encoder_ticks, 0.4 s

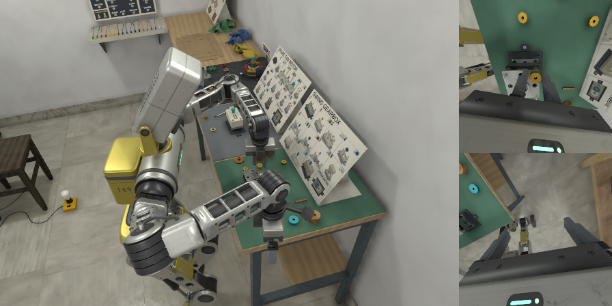R joints -19 128 34 105 -53 89 -147, 380 -309 292, 0 0 -100, 0 -100 0, 110. L joints 93 43 -90 116 -87 91 163, 386 141 130, 0 0 -100, 100 1 0, 29. Torso joints 387. Base. Camera 309 -805 1055, -3 74 -67, 100 0 -5
1831,3503,2434,3247,1441,3064,372,110,3112,2536,1026,3364,1061,3085,3907,29,387,0,0,2048

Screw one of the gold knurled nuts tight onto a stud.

1831,3502,2434,3247,1441,3064,372,110,3112,2536,1026,3364,1060,3085,3908,0,387,0,0,2048
